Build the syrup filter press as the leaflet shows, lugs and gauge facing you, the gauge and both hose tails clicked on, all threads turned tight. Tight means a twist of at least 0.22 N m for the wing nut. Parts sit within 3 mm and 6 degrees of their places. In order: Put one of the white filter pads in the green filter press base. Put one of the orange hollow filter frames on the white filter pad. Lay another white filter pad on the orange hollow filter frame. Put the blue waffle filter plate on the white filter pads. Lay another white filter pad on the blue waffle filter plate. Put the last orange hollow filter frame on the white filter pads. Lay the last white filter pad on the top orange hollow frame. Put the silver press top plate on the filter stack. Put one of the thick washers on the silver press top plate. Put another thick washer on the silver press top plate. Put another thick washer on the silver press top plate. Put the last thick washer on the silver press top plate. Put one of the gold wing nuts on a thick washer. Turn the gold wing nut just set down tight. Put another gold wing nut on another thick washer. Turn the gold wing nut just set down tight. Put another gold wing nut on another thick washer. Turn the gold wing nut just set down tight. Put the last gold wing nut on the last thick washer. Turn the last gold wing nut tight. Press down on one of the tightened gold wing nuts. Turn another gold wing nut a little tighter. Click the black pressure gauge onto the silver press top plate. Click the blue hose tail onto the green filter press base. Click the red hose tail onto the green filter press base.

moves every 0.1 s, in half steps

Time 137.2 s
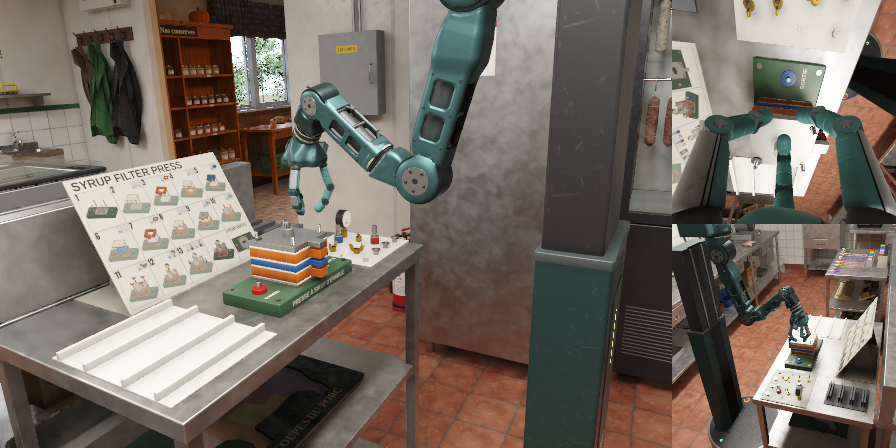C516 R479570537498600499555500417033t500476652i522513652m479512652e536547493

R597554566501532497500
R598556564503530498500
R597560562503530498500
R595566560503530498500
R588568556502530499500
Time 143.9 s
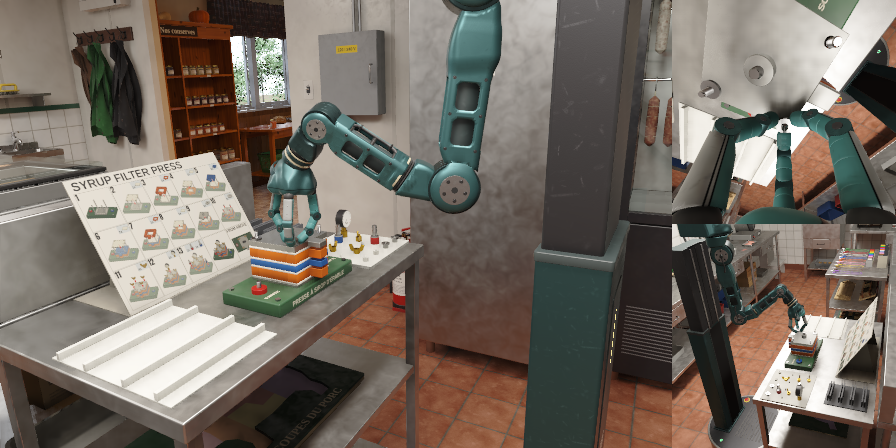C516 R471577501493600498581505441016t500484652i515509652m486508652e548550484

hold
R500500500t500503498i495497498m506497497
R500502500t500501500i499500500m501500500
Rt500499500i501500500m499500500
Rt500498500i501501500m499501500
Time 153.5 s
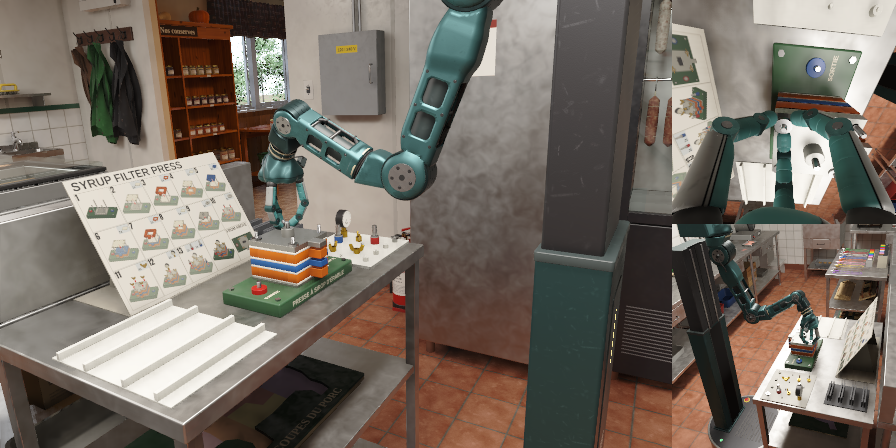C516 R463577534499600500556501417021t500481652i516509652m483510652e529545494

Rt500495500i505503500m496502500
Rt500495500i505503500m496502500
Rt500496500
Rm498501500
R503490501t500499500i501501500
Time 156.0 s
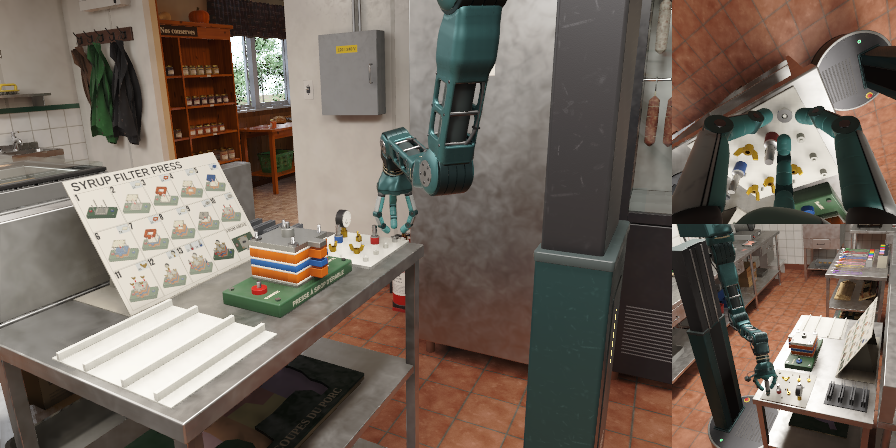C516 R531598585500600500499500400032t500476652i521512652m479512652e549547504

hold
hold
R500508500
R499516498
R499522498
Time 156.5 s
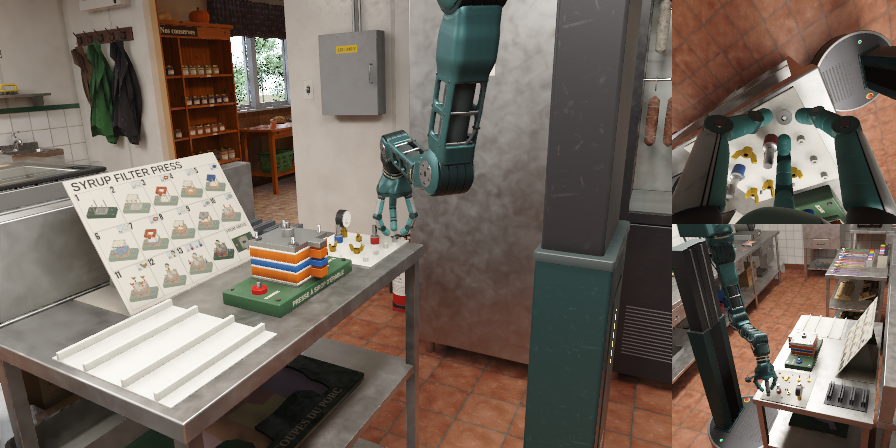C516 R531600585500600500499500400032t500476652i521512652m479512652e549547504

R499524498
R499522498500502500500
R500514500
R498506501
hold
hold
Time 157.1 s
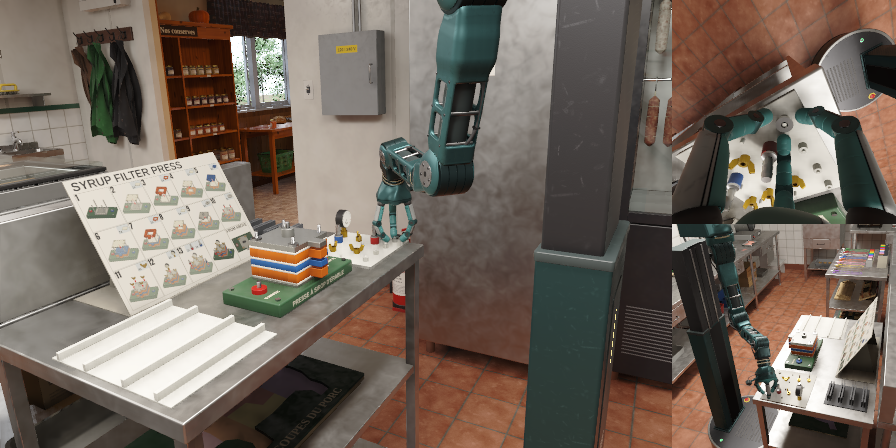C516 R530604584500600500498500400032t500476652i521512652m479512652e549547503

hold
Rt500504500i496498500m504498500
R500502500
Rt500504500i496498500m504498500
Rt500504500i496497500m504498500
Rt500504500i496497500m504498500
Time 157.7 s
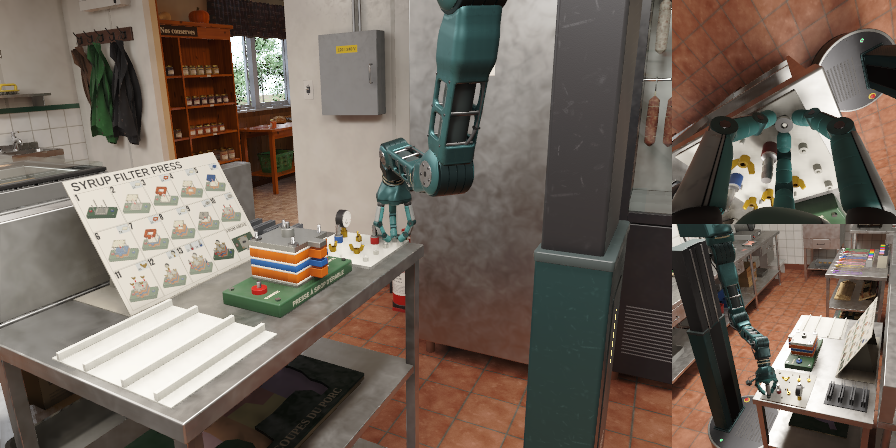C516 R530604584500600500498500400021t500481652i516509653m484509652e549547503

Rt500504500i496497500m504498500
Rt500502500i498499500m504498500
R500498500t500502499i496498498m504498498
R502490499t500505497i492495495m508496495
R498478494500498500500t500508496i488493493m511494493
R493458476499492498500i490494494m510494494
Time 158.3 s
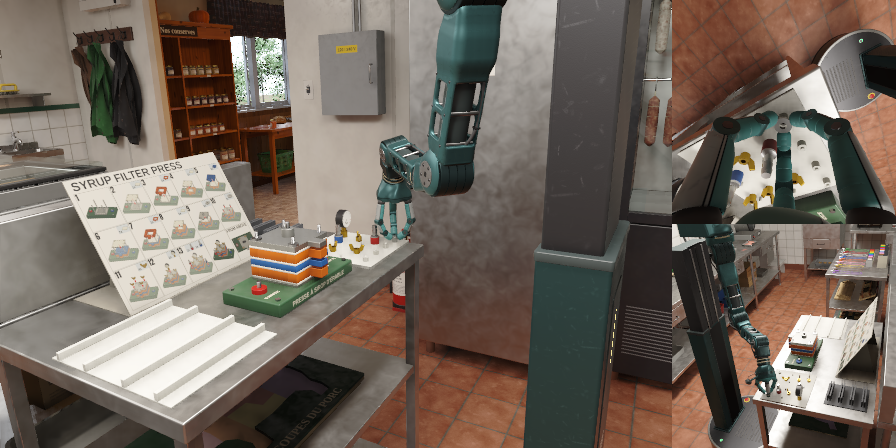C516 R530602584500600500498500400017t500482652i514508652m486508652e549547503

R486444451499486498500m509495495
R469434424498478497500
R453432404496472498500
R435432396496468498500
R423434395497466499500
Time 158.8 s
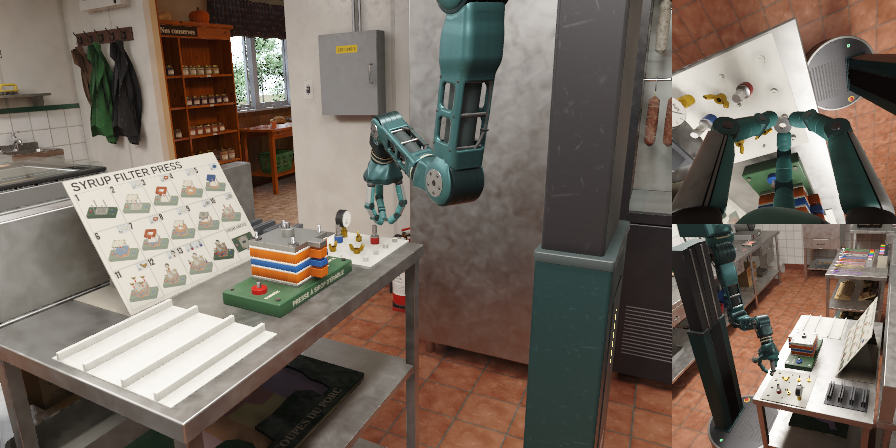C516 R521585564502600499519499402016t500482652i513508652m486508651e550549492

R415436398498464501500
R413438399497462502500
R413442399497460502500t500509496i492494496m508494496
R412448401498460504500
R410466402498460504500
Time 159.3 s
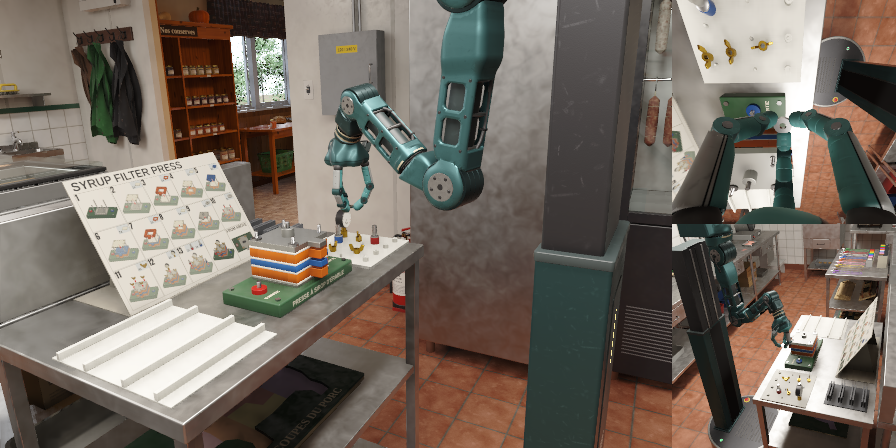C516 R499569538502600500551499414016t500483652i514508652m486508652e548549488

R415488408498462504500i492494495m508494495
R434504429499470503500i491493495m508494495
R455512453500480500500i492493495m508494495
R476510475i492493496m508494496
Ri492493496m508494496
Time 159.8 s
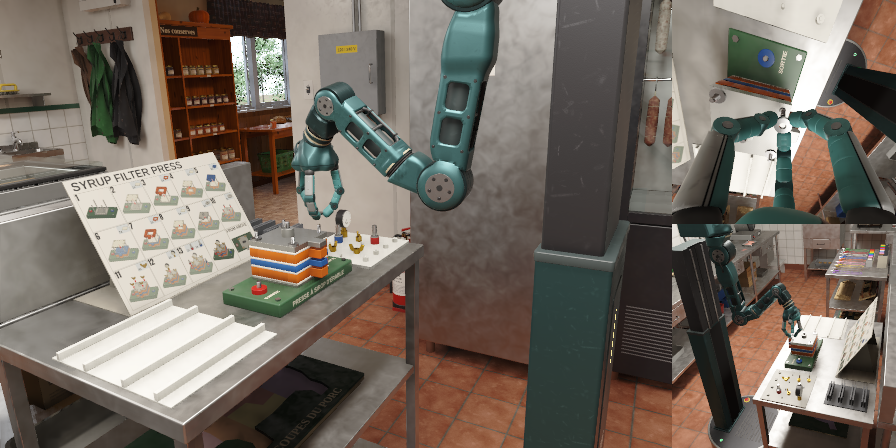C516 R484569521501600501570500428016t500483652i514508652m486508651e545549487

Ri492493496m508494496
Ri492493495m508493496
Ri492493495m508493496
R500504500501500502500i492493495m508493496
R502508499i492493495m508493495
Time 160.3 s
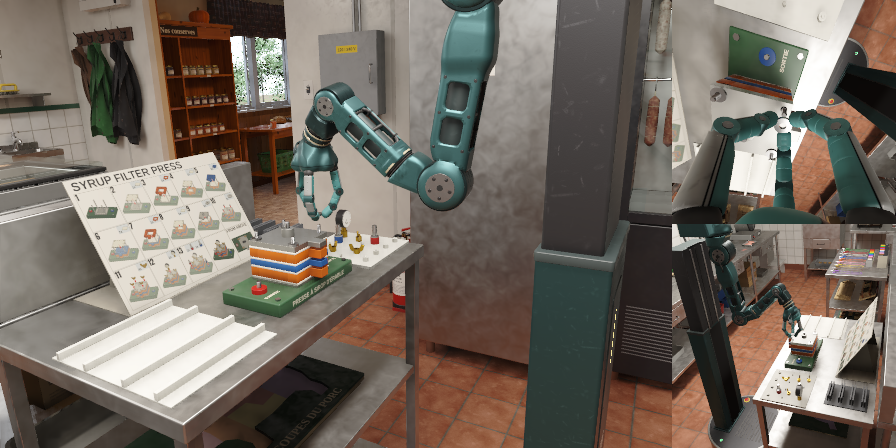C516 R484570521500600500569500428016t500483652i514508652m486508652e545549487

R502510499501498502500i492493495m508493495
R503510501i492493495m508493495
R503510501503500501500i492493495m508493495
R500510500i492493496m507493496
R499510498500500500500i492493496m507493496
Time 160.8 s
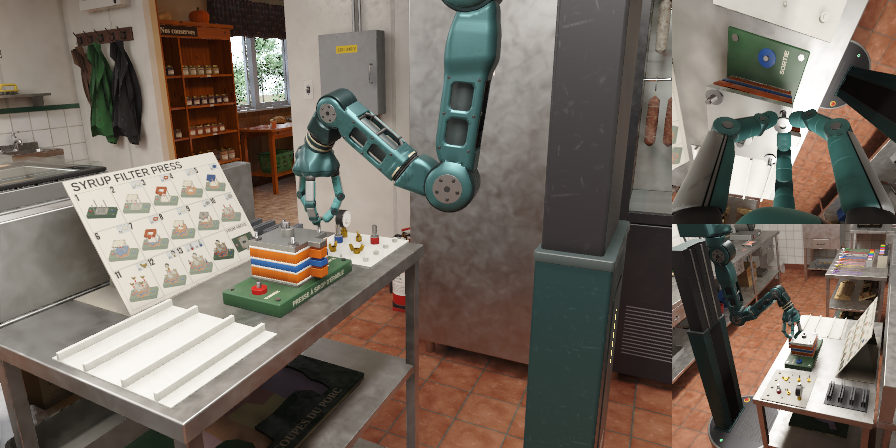C516 R484572521500600502570502428016t500483652i514508652m486508652e548550486

R500510500i492493496m507493496
R498510501i492492495m507493496
R500510500i492492495m507493496
R500510500i492492495m507493496
R500510500i492492495m507493495
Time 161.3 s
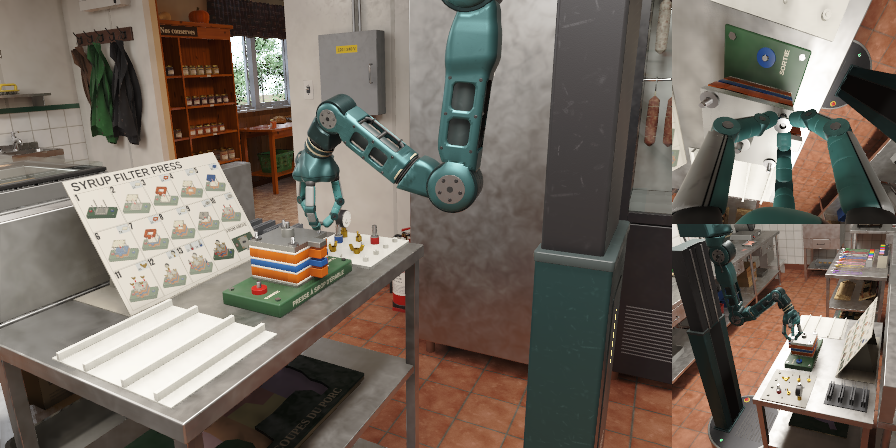C516 R484575521500600502570501428016t500483652i514508652m486508652e549550485

R500510500i492492495m507493495
R500508500i492492495m507493496
Ri493492495m507493496
R500502500i493492495m507493496
Ri493493496m507492496
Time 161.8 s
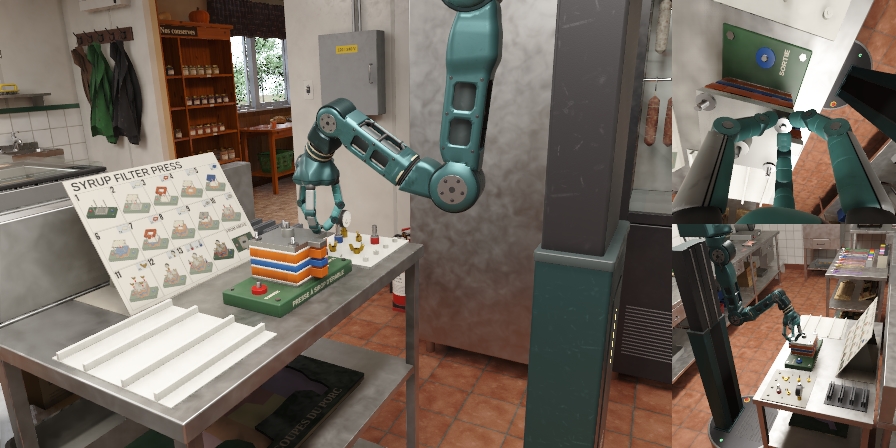C516 R484577521500600501570501428016t500483652i514508652m486508652e550550485

Ri493493496m507492496
Rt500507497i495494497m505494497
Rt500502499i498498499m502498499
Rt500499500i501500500m499500500
R500502500t500498500m499501500
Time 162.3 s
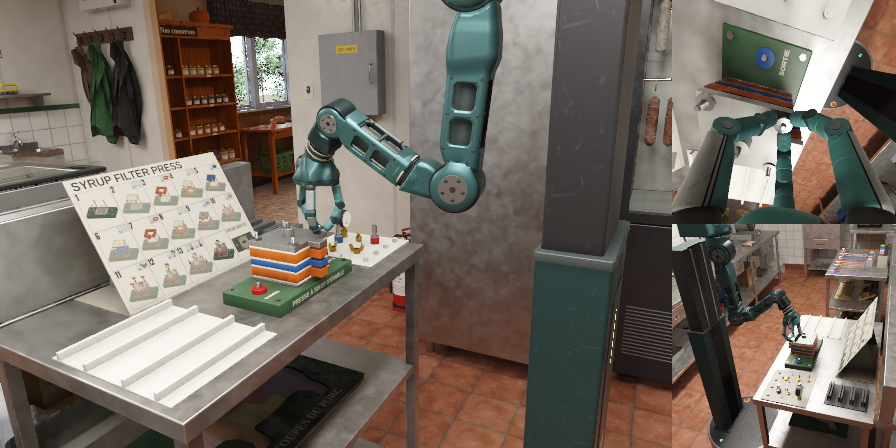C516 R484577521500600502570501428018t500482652i515508652m485508652e550550485

Rt500498500i501501500m498501500
Rt500498500i502501500m498501500
Rt500495500i506503500m495503500
Rt500496500
Rt500497500m496502500
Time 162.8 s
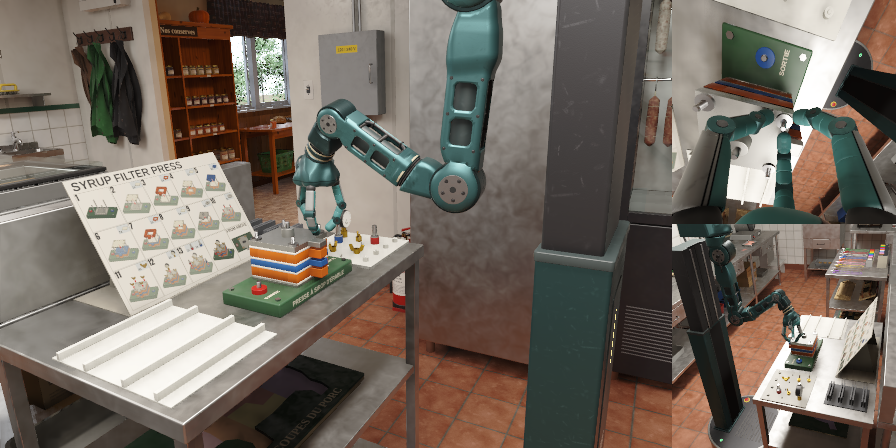C516 R484577521500600502570501428029t500477652i519511652m481511652e550550485

R500498500
R499488503500502500500
R499476506498506501500
R500466517498516504500
R503464532497530507500
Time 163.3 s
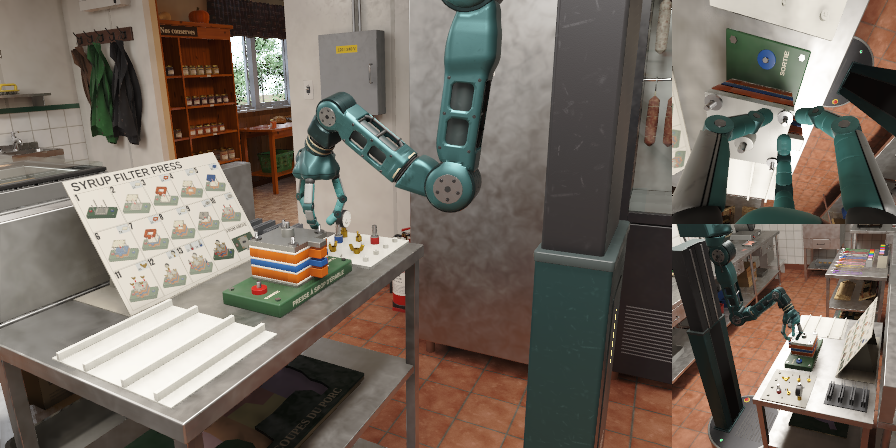C516 R484573523498600501566502425032t500476652i521512652m479512652e548549486

R511480558497548507500
R519504577496560505500
R533534589498566501500
R545554593499566498500
R552566593499564496500
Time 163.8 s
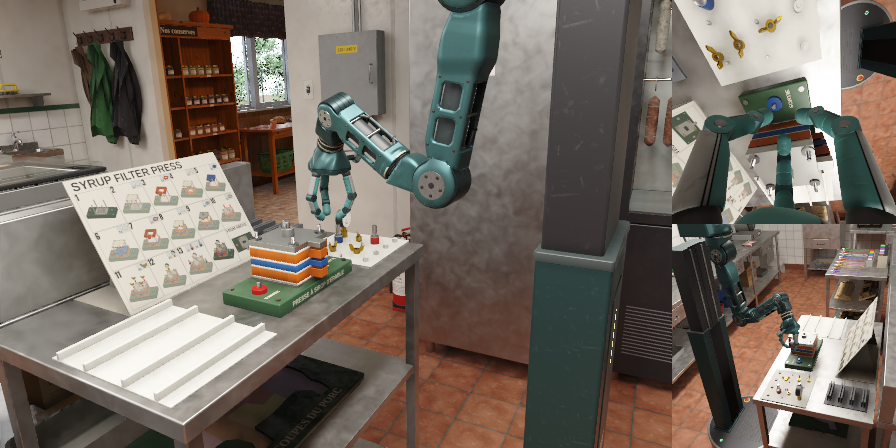C516 R490576543495600500519501402032t500476652i521512652m479512652e544549491

R553570590500560493500
R551572581500556493500
R546568570501548494500
R537554550502536496500
R523534530503522498500
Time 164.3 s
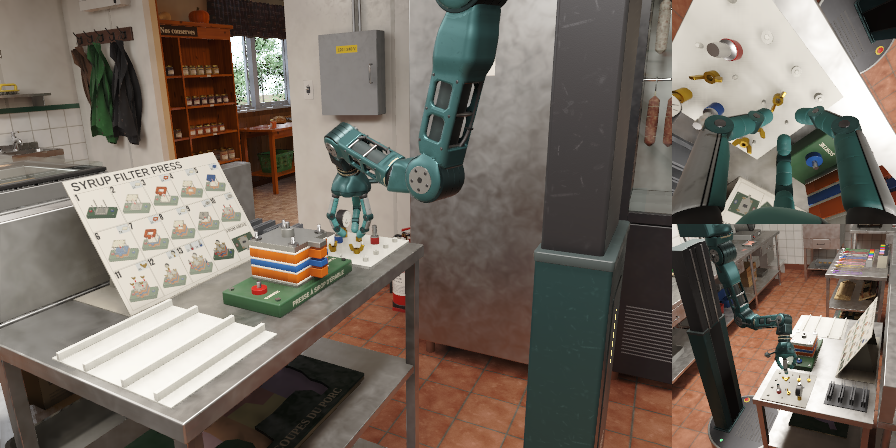C516 R503593562500600500473500404032t500476652i521512652m479512652e542548497

R512518514502512499500
hold
hold
hold
hold
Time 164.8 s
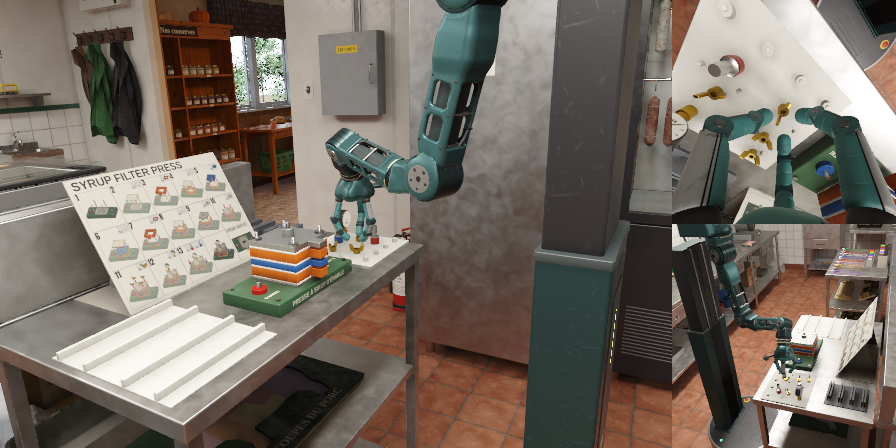C516 R504595564500600501468501405032t500476652i521512652m479512652e542547498

R499506498
R499514498
R499524498
R498530501
R498530501
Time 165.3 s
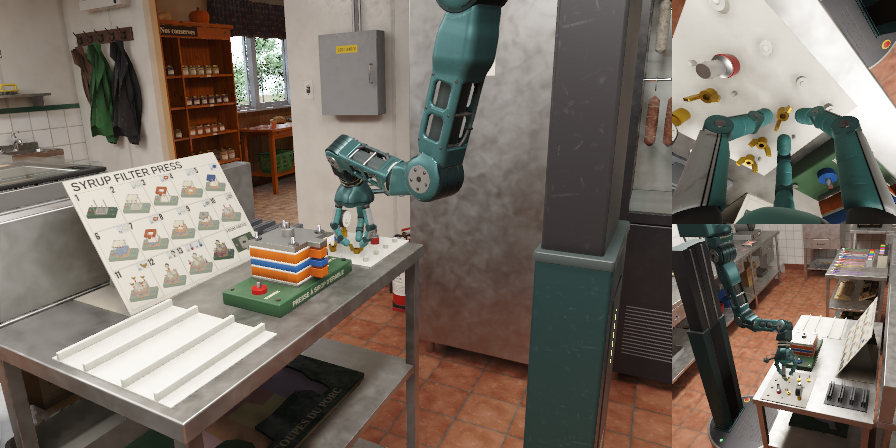C516 R504600564500600500468500405032t500476652i521512652m479512652e542548498

R500524500
R500516500
R500510500
R500504500
hold
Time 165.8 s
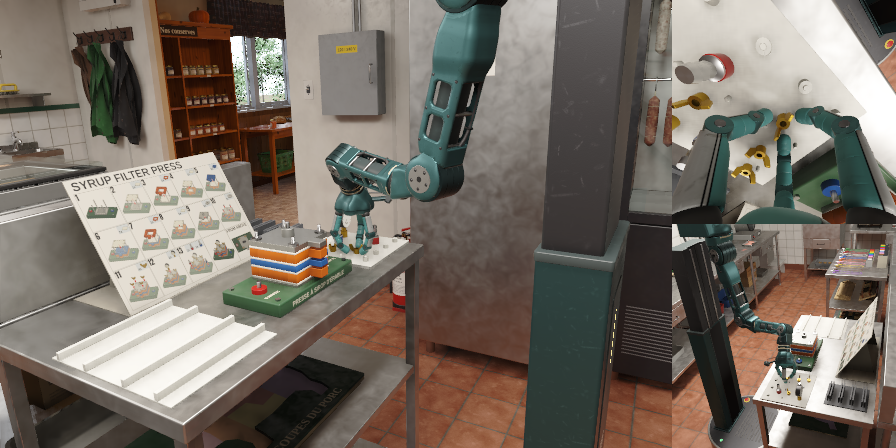C516 R504604564500600501468501405032t500476652i521512652m479512652e542548497

hold
R500502500t500504500i496497500m504498500
hold
Rt500504500i496497500
Rt500504500i495497500m504498500
Rt500504500m504498500
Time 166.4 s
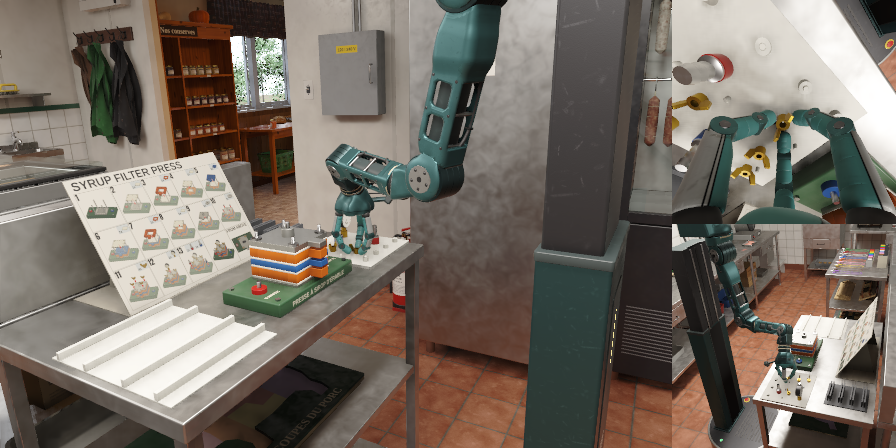C516 R504604564500600501468501405022t500481652i516509653m483510652e542548497

Rt500504500i495497500m504498500
Rt500504500i495497500m504498500
Rt500499500i499500500m504498500
Rt500499500m505497500
Rt500502499i497498498m501499499
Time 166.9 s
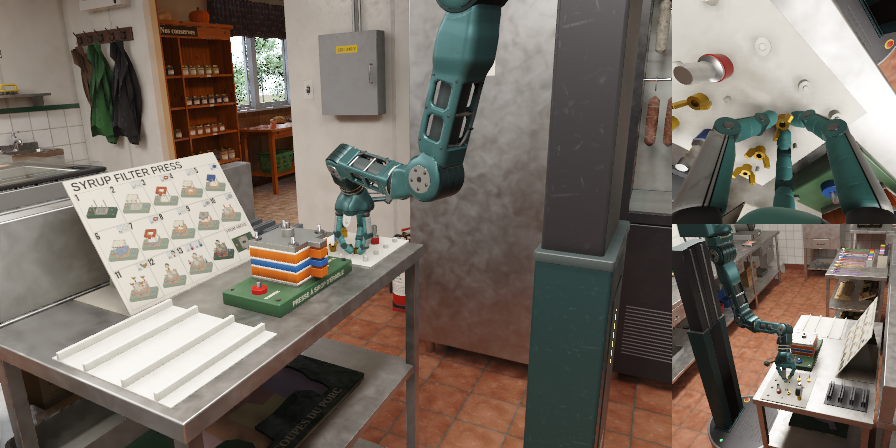C516 R504604564500600501468501405016t500482653i513508653m488507653e542548497

Rt500507498i493496497m503498498
Rt500510496i489493494m507496495
R500490500i489493494m508495495
R498478497498498501500t500509496
R488458489498492501500i490493495
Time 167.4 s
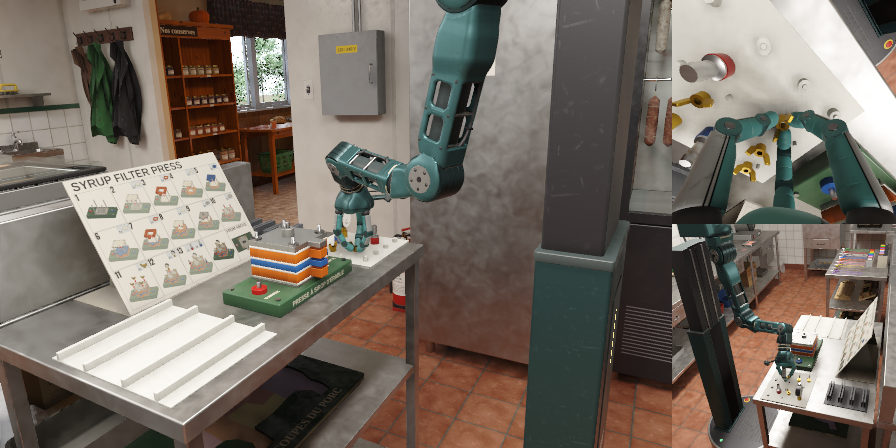C516 R504602564500600500468500405012t500484652i512507652m489506651e542548497

R474442477498482501500i489493494
R452428455498464501500t500509496i489493494m508495496
R434424436497450499500t500510496i489492494
R422424423496442501500i489492494
R415424420497438502500i489492494
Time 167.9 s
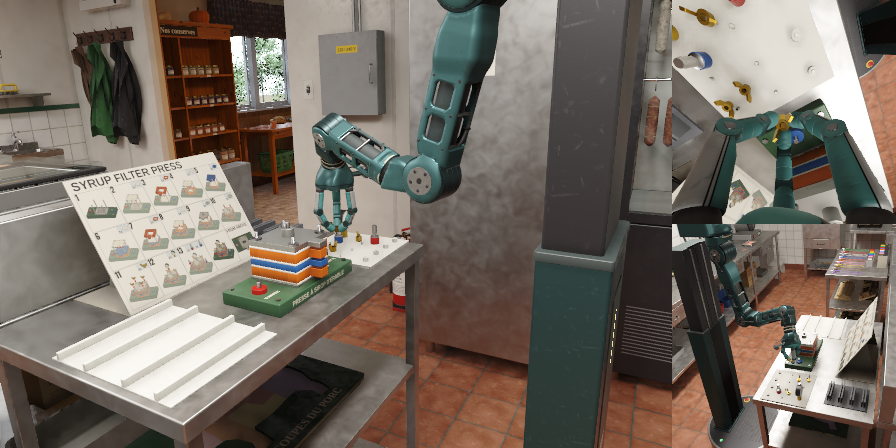C516 R490584551500600498502498400012t500484653i512507653m489507652e540548495

R413426417497436502500i489492493m508495495
R409430415497436502500i489492493m508495495
R407440411499436503500i489492493m508495495
R406454410502438503500i489492494m508495496
R405472408504440502500t500510495i490492494m508495496
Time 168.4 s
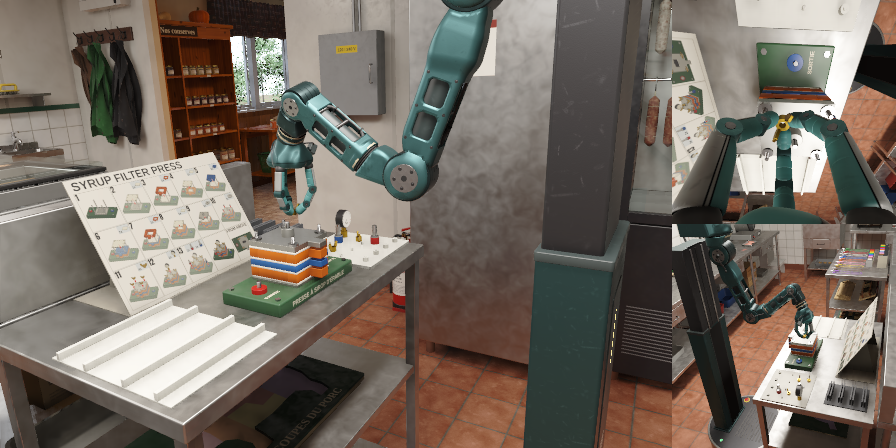C516 R467568528499600499557499418012t500484653i512507652m489506651e529545493

R411488413503444501500i490492494m508495496
R433500432500456500500i490492494m508494496
R456504455500472500500i490491494m508494496
R478504479499486503500i490491494m508494496
Ri490491493m508494495
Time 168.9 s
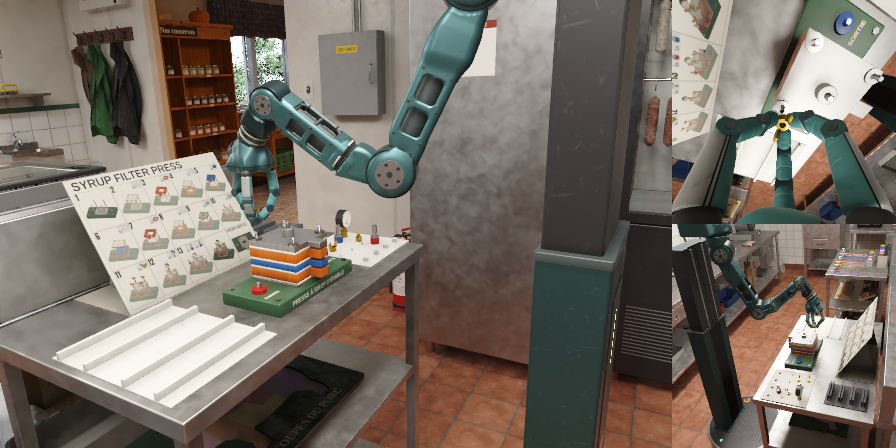C516 R451567513500600501581501442012t500484653i512507653m489507652e521543490

Ri490491493m508494495
Ri490491493m508494495
Ri490491494m507494496
R500504500502500499500i490491494m507494496
R499510503503500498500i490491494m507494495
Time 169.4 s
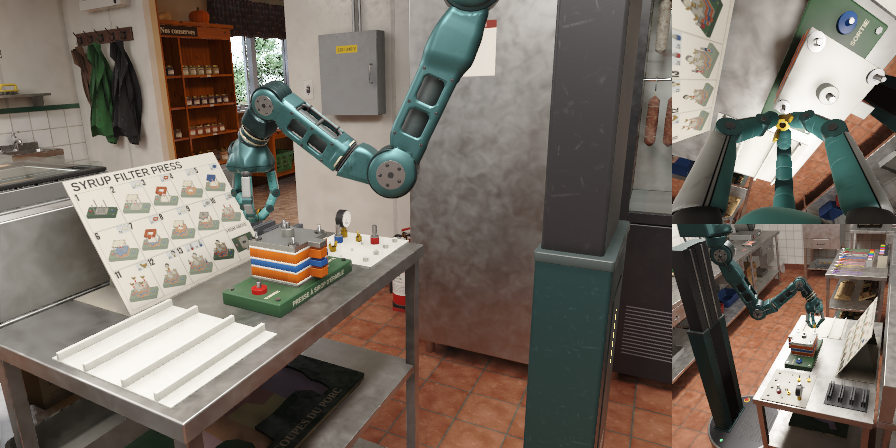C516 R451567513499600501581501442012t500484652i512507652m489506652e522543490

R499512503504500499500i490491494m507494496
R501510502i490491494m507494496
R500510500i490491494m507494496
R500512500i490490494m507494496
R500512500i490490494m507494496
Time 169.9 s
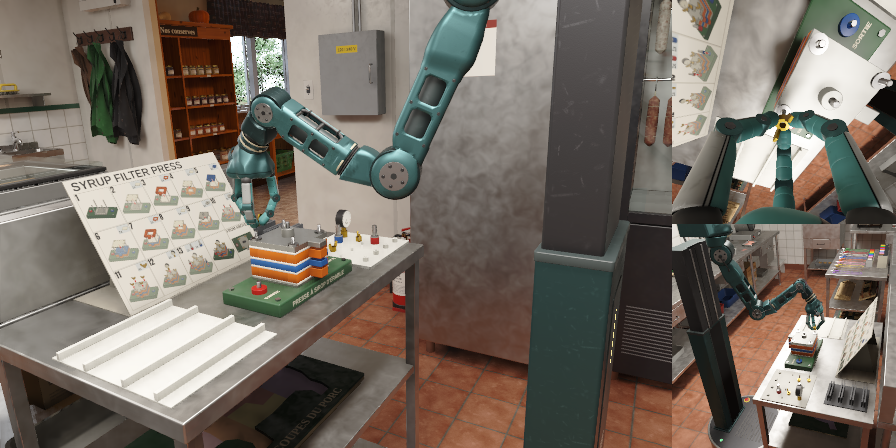C516 R451570513499600503581502442012t500484652i512507653m489507652e523543489

R502512499i490490494m507494496
R500512500i490490494m507494496
R500512500i490490494m507494496
R500510500i490490494m507494496
R500510500i490490493m507494496
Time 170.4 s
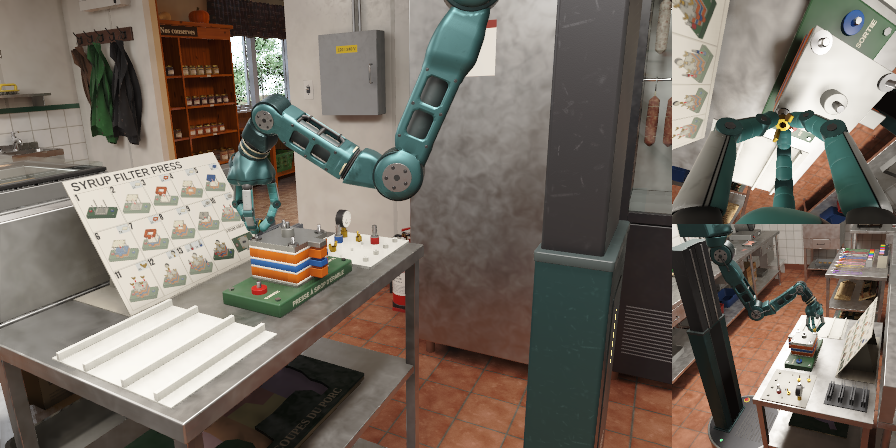C516 R451573513500600502581502442012t500484652i512507653m489507652e524544489

R500510500i490490493m507494496
R500510500i490490493m507495496
Ri491490494m507494496
R501502502i491490494m507494496
Ri491490494m507494496
Ri491490494m507494496
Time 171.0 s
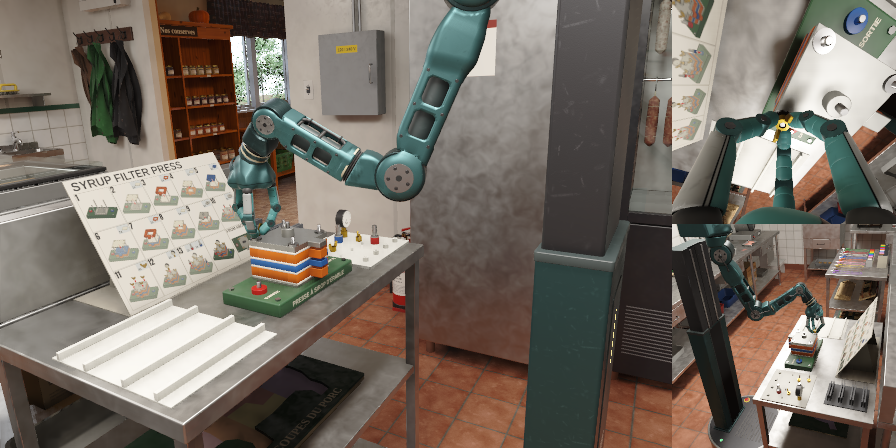C516 R451575513499600503581502442013t500483653i512507653m488507652e525544489

Rt500508497i493493496m505496497
Rt500503499i498497499m502499499
R501500502t500499500i501500500m499500500
Rt500499500i501501500m499501500
R500498500t500498500i502501500m498501500
R499498498499500498500t500498500i502501500m498501500
R498496494497500499500t500495499i507504500m495503500
R494498487t500490499i512507499m490506500
R487498482497500499500t500485499i515508499m486508500
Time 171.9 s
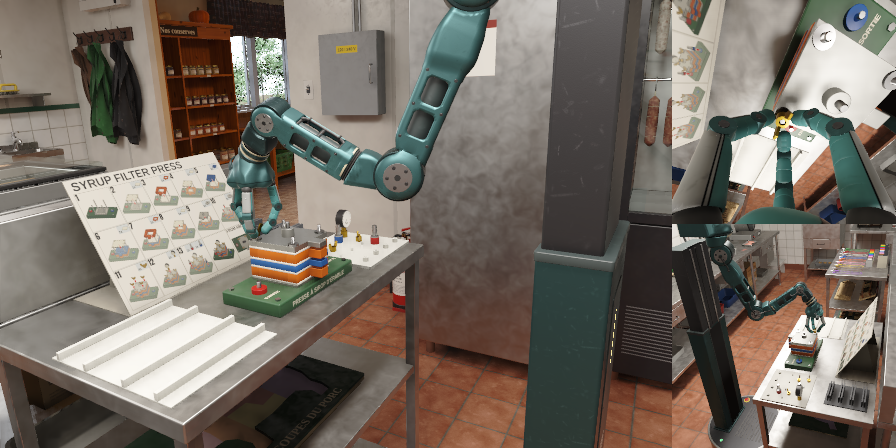C516 R451574512500600501581501442027t500477652i518510653m483510652e524544489

R481500476t500483500i516509500m484509500
R477500474t500482500i516509500m483510500
R475500474t500482500i516509500m483510500
R471498476t500485500i514508500m485508500
R469500480t500492500
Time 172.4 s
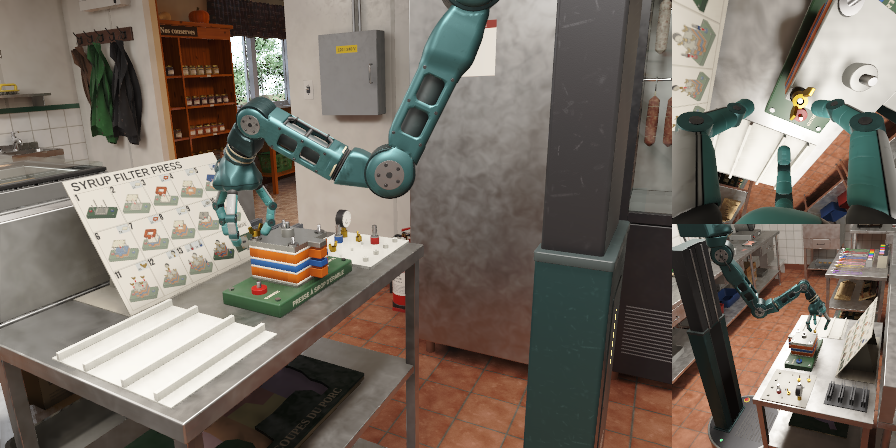C516 R445574505500600501581500442080t500450652i541524652m459524652e519542487

R468502486
R472502491
R479502495
R489502498
hold
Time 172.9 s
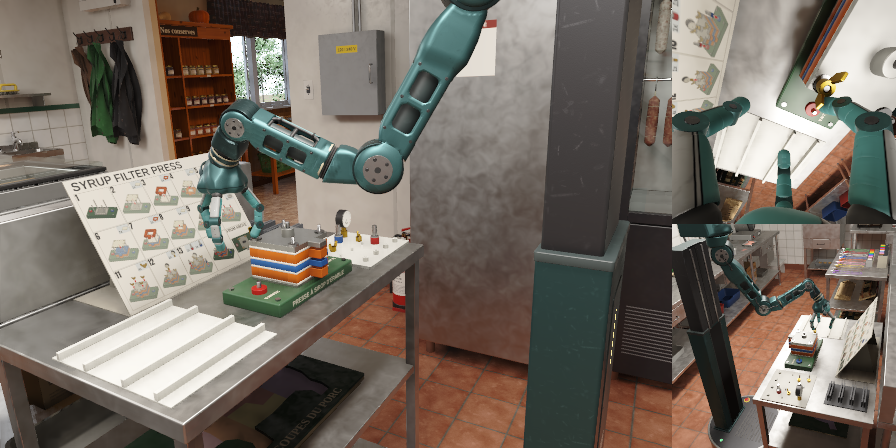C516 R438575503501600500581500442089t500447652i546526652m454526652e514540487

hold
hold
R485500503
R472500509498500501500
R470500531
R481500550
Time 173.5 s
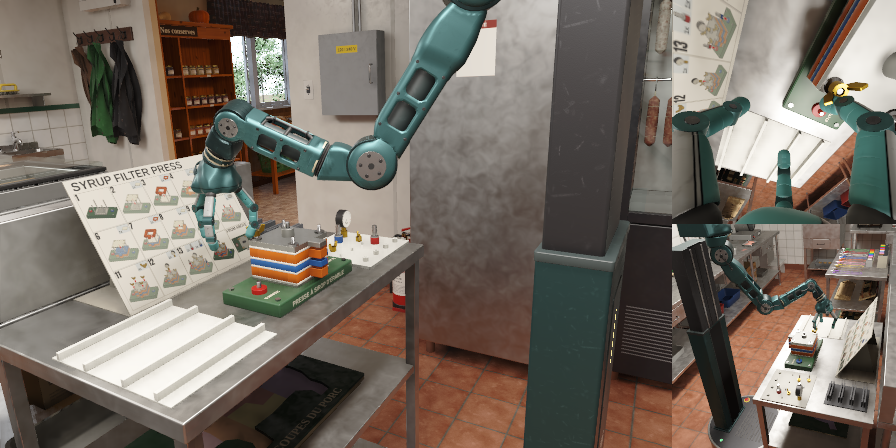C516 R435575505500600499581500441091t500447652i547527652m454526652e511538488

R506500554
R530502543
R548506513
R551504482
R533502453i503502500
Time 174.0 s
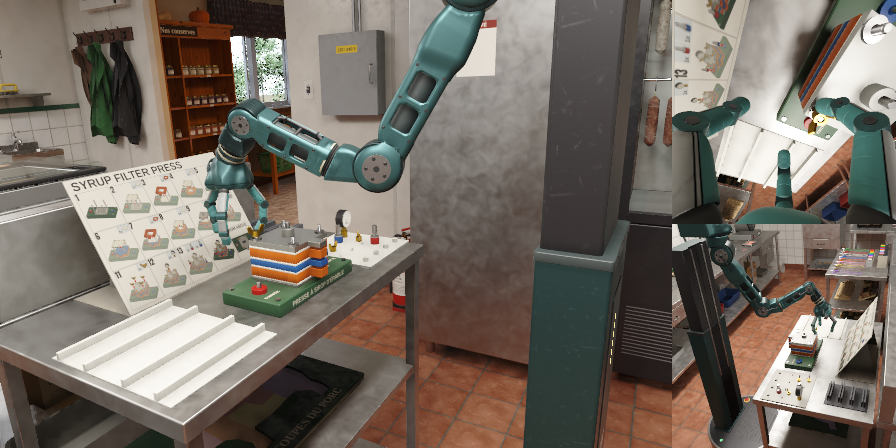C516 R441575511500600500581500442088t500447652i544526652m454526652e516541490

R508500441i503502500
R480500450
R457500474
R448500509i497498500
R456500538i495497500
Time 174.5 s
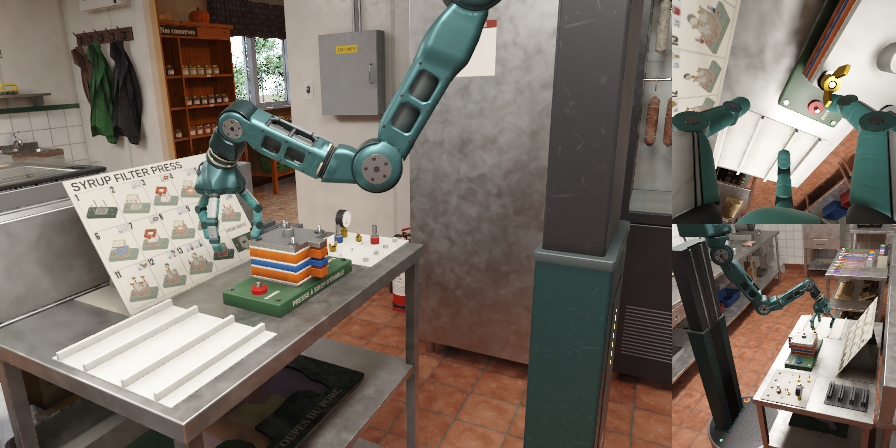C516 R436575503500600500581500442093t500447652i551529652m454526652e513539487

R482500554i494497500
R510500556i495497500
R535502539
R551506514i500500501
R550506480
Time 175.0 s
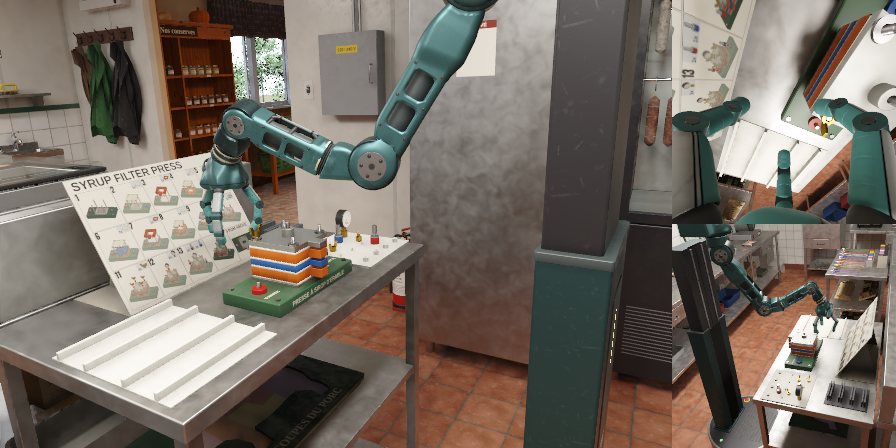C516 R439575512500600500581500441086t500447652i542524652m454526652e514539490

R534502454i504502501
R506502442i503502500
R480502446
R457500474
R449500507i497498500
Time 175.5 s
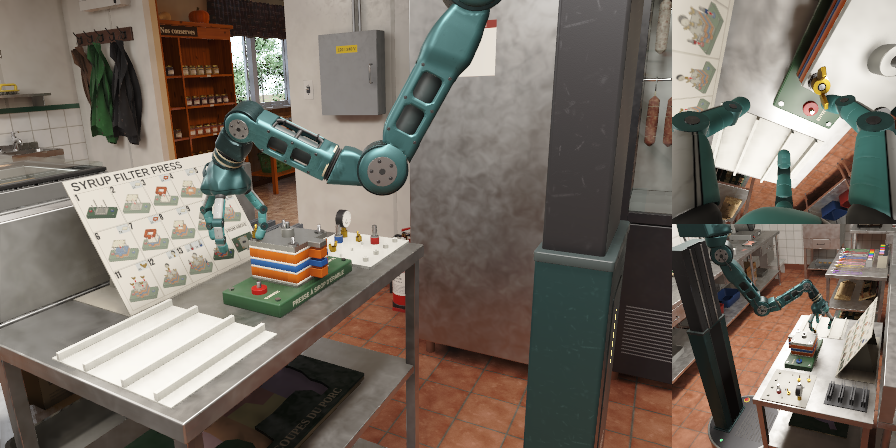C516 R439576502500600500581500442093t500447652i550529653m454526652e515540486

R460500540i496497500
R481500557i495497499
R509500555i495497499
R533500540
R550506509
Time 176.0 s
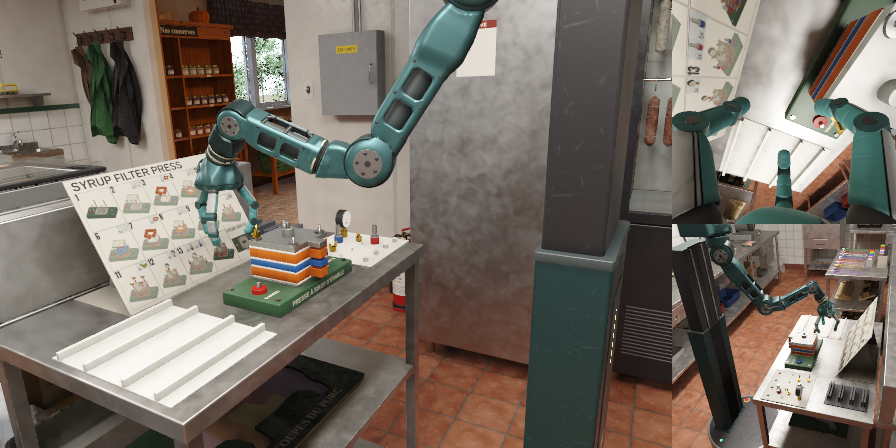C516 R436575512500600500581500441086t500447652i541524652m454526652e512538491

R551504479i504502501
R533502453i505503501
R509502440i504502501
R479502449
R456502472
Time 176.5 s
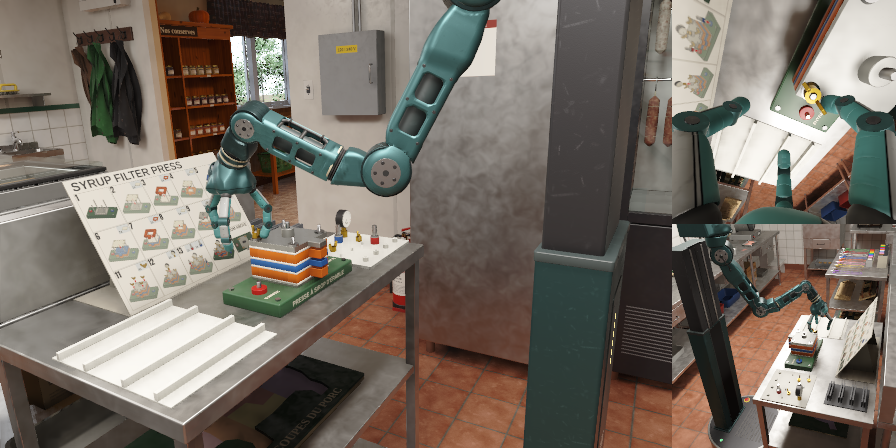C516 R441576503500600500581500442093t500447652i550529653m454526652e517541487

R450500508
R456500538i495497500
R482500554
R508500558i495497499
R536500538
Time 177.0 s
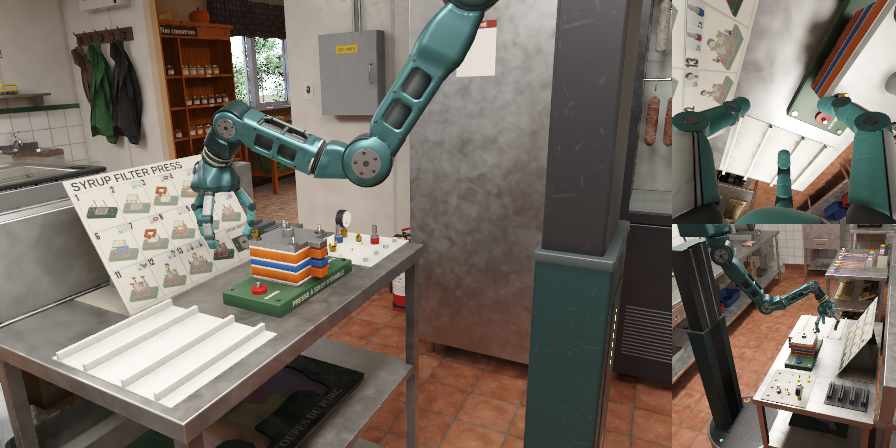C516 R434575510500600500581500441088t500447652i544525653m454526652e511537490

R551504511
R550504477i503502500
R533504453i505503500
R508500445
R482498457i501501501
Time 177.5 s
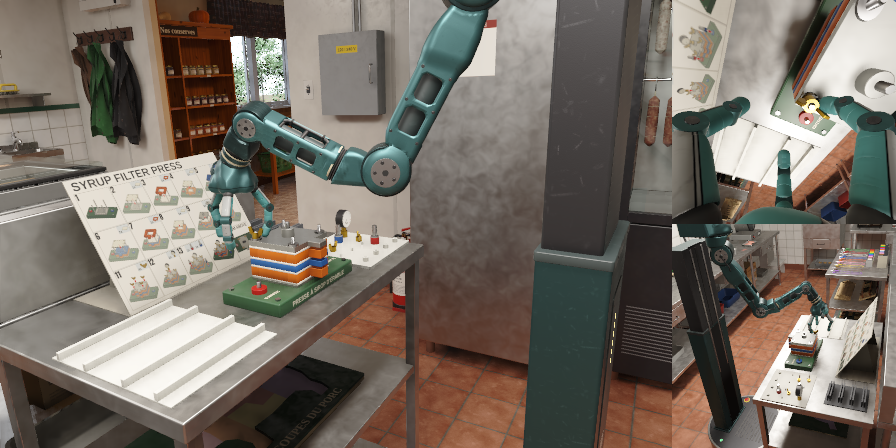C516 R443576506500600500581500442091t500447652i548528652m454526652e518542488

R456496479
R449496497i496498501
R480496499i493496500
R516496499i489494500
R523498498i488493500
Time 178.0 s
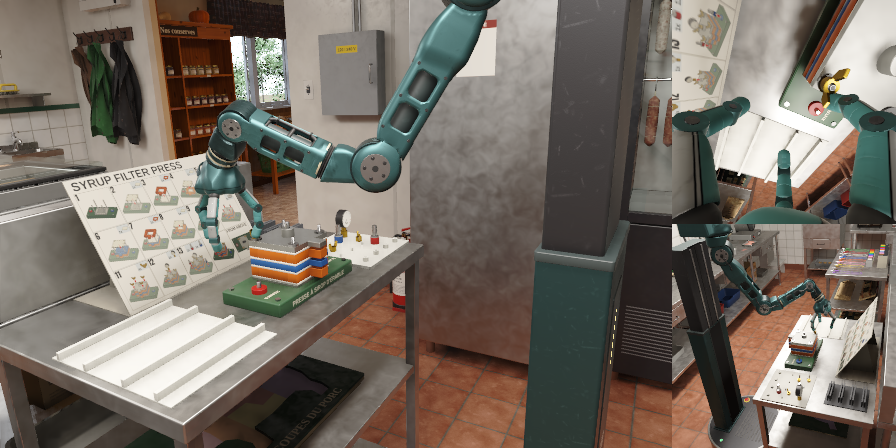C516 R438575503500600500581500441093t500447652i550529653m454526652e514540487

Ri491495500
Ri499500500
R500500500i502501500
R498500501500502500500i503502500
R485500506500508500500
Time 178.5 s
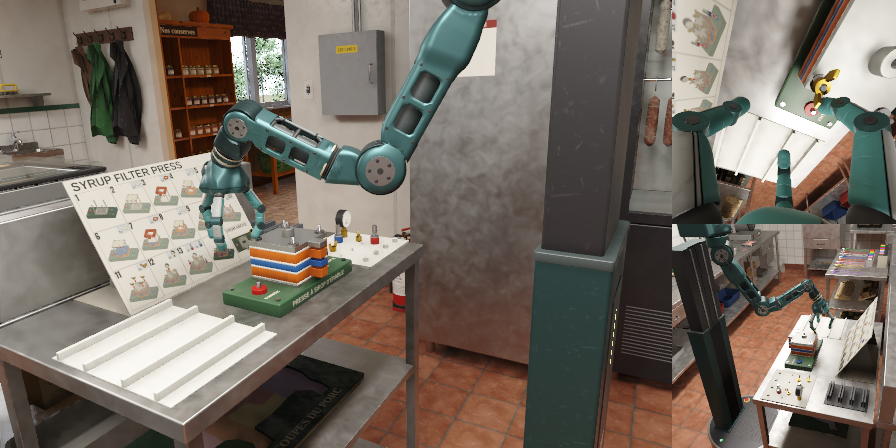C516 R439575503500600500581500441089t500447652i545526653m454526652e516540487

R472500512502516499500
R467500523500528500500
R469498536500538500500
R475498551501544502500i495497500
R483498560503548501500i493496500
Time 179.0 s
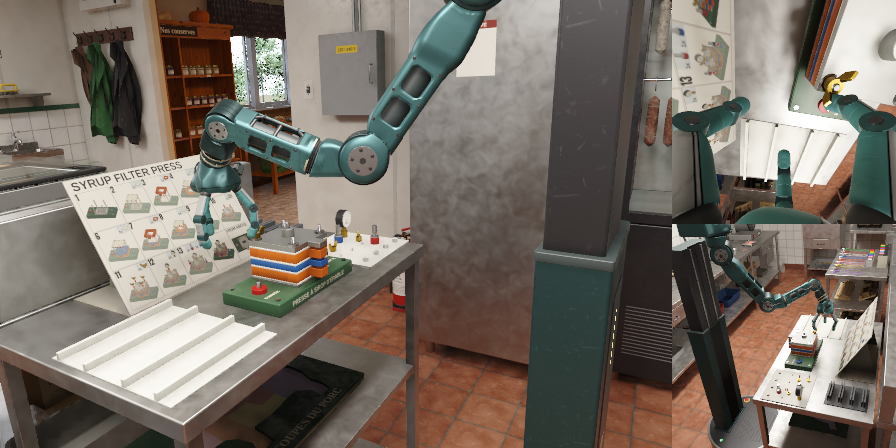C516 R434575508501600499561499421094t500447652i551530652m454526652e507535488

R497498566503548501500
R508498568503544501500i492495500
R517498566503536501500i492495500
R520500561504526499500
R518500551504510499500
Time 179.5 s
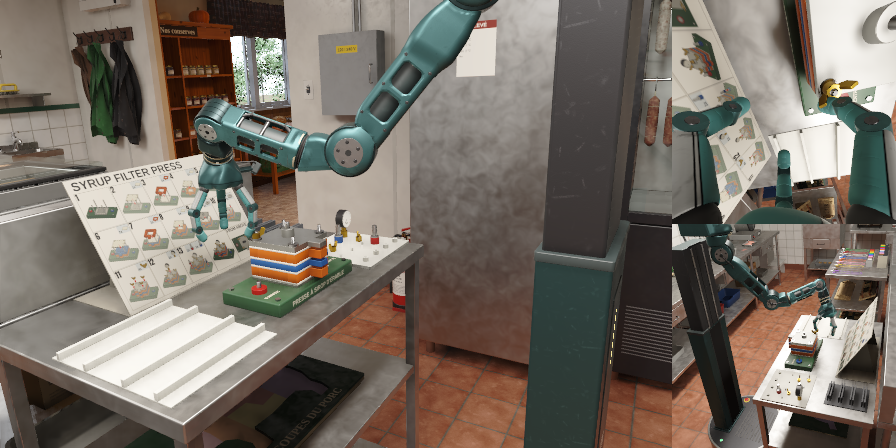C516 R434575516499600498524499403089t500447652i545526652m454526652e503532491

R516500545
R513500540503492498500
R513500540
hold
hold
